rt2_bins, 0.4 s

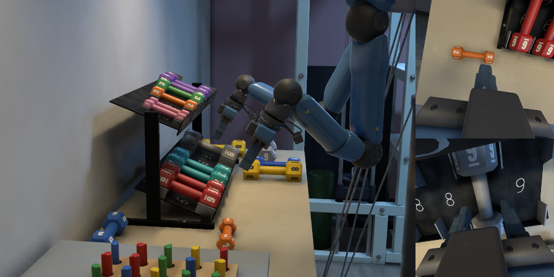R 636 -229 157, 46 7 -88, 16 -99 1, 56. L 366 401 211, 47 9 -88, 20 -98 0, 0. Base. Camera 14 1806 587, 30 -93 -21, -95 -31 0

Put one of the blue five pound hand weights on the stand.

0 57 107 123 126 152 127 104 128 128 128 128 128 128 255 128 128 128
